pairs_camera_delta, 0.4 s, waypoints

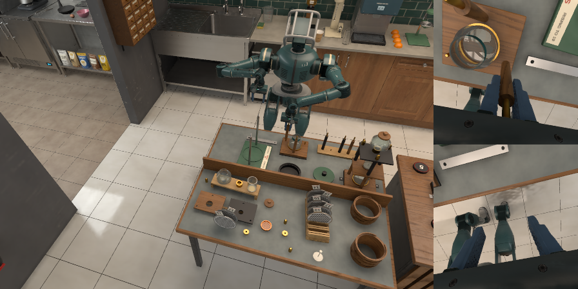R 291 -312 1960, 4 69 72, -95 -19 24, 65. L 482 -107 1892, 5 70 72, -95 -18 24, 18. Base. Camera 1480, -5 -69 -73

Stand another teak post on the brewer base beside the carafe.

R: position x=+0 y=+0 z=+0 | L: position x=+2 y=-2 z=+6 rotation rx=-0.5 ry=-0.2 rz=+0.1 grip=-18 | base forward=+0 left=+0 turn_left=+0.0
